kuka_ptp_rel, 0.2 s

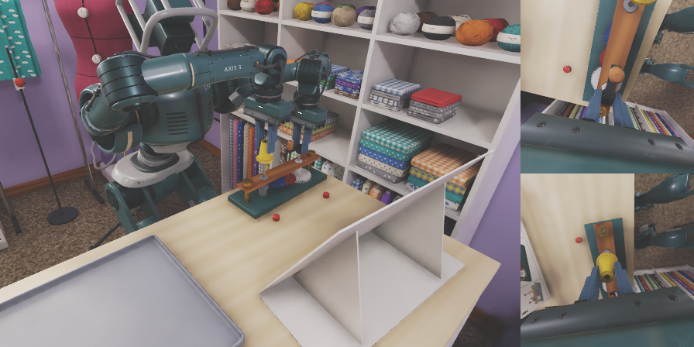R joints 122 16 -97 92 121 -91 -11, 402 -9 162, 0 0 -100, -100 6 0, 26. L joints 108 38 -89 104 108 -98 -28, 421 132 115, -1 -2 -100, -99 10 1, 21. Torso joints 279. Base. Camera 843 -606 520, -52 69 -51, 78 62 4

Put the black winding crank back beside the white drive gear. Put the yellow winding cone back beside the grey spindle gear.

R: PTP_REL {A1 -1.68, A2 0.35, A3 -0.82, A4 1.85, A5 -1.69, A6 1.87, A7 0.87}
R: GRIP(0.4)
L: PTP_REL {A1 -0.97, A2 0.23, A3 -0.42, A4 0.66, A5 -0.96, A6 0.87, A7 0.16}
L: GRIP(0.0)
